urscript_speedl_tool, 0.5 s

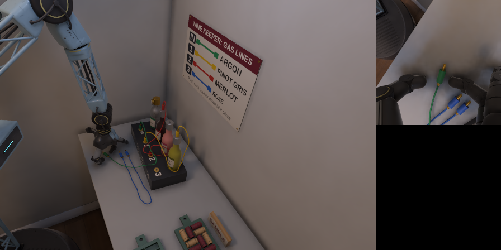R -299 938 827, -3 100 3, 42 -1 91, 44, tips 0 -36 157, 30 121 161, 0 31 160, -30 124 157. Base. Camera 942, 7 64 77, 99 -12 0

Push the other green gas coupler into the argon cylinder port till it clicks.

speedl(in_tool([0.016, 0.013, 0.005, -0.06, 0.08, 0.12]), a=5)
rq_move(206)
set_thumb([0.000, 0.016, 0.000])
set_index([0.000, 0.000, 0.000])
set_middle([0.000, -0.015, 0.000])
set_ring([0.000, 0.000, 0.000])
set_base([0.000, 0.000, 0.000])
